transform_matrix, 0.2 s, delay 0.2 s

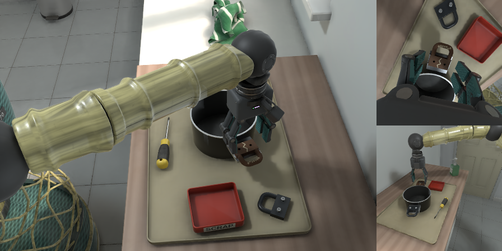R 852 -57 123, 1 0 -100, -87 -50 -1, 71. Camera 845 -688 836, -13 67 -73, 99 14 -5
matrix: 0.499 -0.867 0.006 0.852 -0.867 -0.499 0.000 -0.057 0.003 -0.006 -1.000 0.123; gripper: 0.071

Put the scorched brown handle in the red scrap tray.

matrix: 0.498 -0.867 0.006 0.850 -0.867 -0.498 0.000 -0.057 0.003 -0.006 -1.000 0.103
